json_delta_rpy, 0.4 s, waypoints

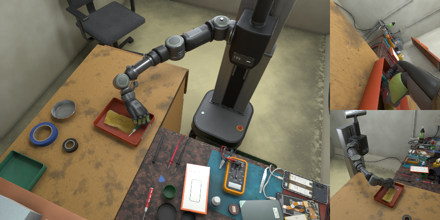R 616 -300 8, 35 13 -93, 19 96 21, 2, tips 18 37 97, 22 62 97, 7 50 65, -12 47 58, -26 45 54. Camera 1042 48 924, -49 -26 -83, -46 89 0

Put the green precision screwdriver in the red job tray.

{"arm": {"position": {"x": 0.3, "y": 0.2, "z": 0.1}, "grip": 0.05, "thumb": {"thumb_x": 0.0, "thumb_y": -2.0, "thumb_z": 0.0}, "index": {"index_x": -1.0, "index_y": 3.0, "index_z": 0.0}, "middle": {"middle_x": 0.0, "middle_y": 0.0, "middle_z": 4.2}, "ring": {"ring_x": 0.0, "ring_y": -1.0, "ring_z": 3.3}, "little": {"little_x": 0.0, "little_y": -1.0, "little_z": 3.3}}}
